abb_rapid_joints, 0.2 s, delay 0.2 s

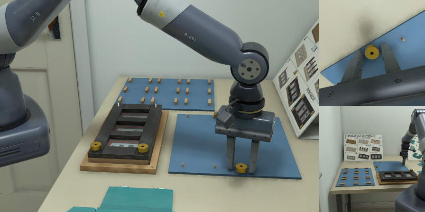R joints 44 62 58 0 60 98, 481 -403 20, -1 1 -100, -62 79 1, 35. Torso joints 492. Base. Camera -37 -962 480, 46 80 -40, 86 -50 -2
MoveAbsJ [43.7,62.1,57.9,-0.1,60.4,98.0], vmax, fine, tool0;
g_MoveTo 34.8;
Set_torso [492.1];
Set_base [0.0,0.0,0.0];

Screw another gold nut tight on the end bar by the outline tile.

MoveAbsJ [43.7,62.6,57.9,-0.1,60.0,96.6], vmax, fine, tool0;
Set_base [-0.1,0.0,0.0];
